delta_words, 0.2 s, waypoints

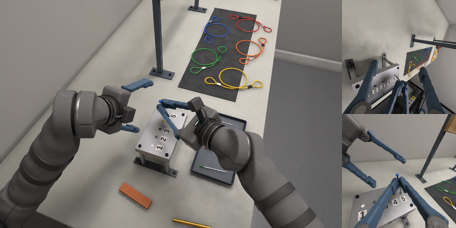R -21 488 386, -64 31 70, 63 -31 71, 2. L -89 492 392, 31 71 64, 30 -71 64, 124. Camera 650, 0 80 59, 100 0 0

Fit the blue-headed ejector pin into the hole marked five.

R down 2 near 1 tipaway 0 close 2 L right 0
